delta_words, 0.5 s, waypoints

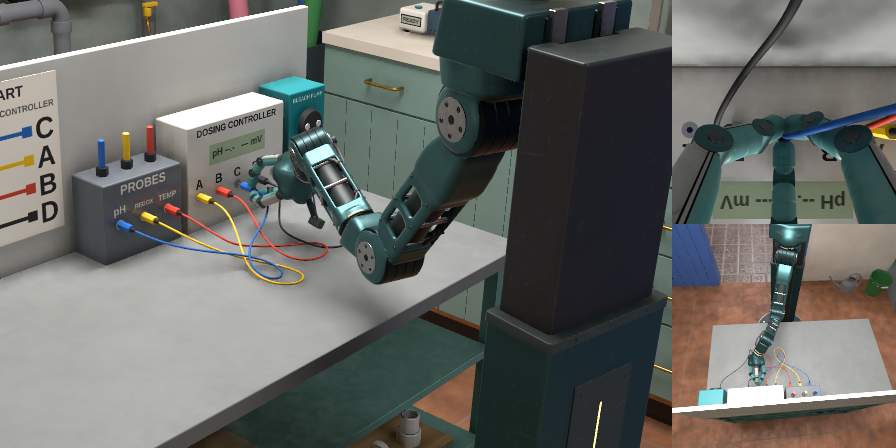R -117 780 1988, -67 50 56, -75 -43 -50, 6, tips 0 -7 152, 7 4 152, -16 9 152. Base. Camera 849, 2 39 92, 100 -4 0

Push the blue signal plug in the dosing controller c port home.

R left 12 down 2 away 10 tipaway 0 close 6t500512493i485491490m516491492 B500500500
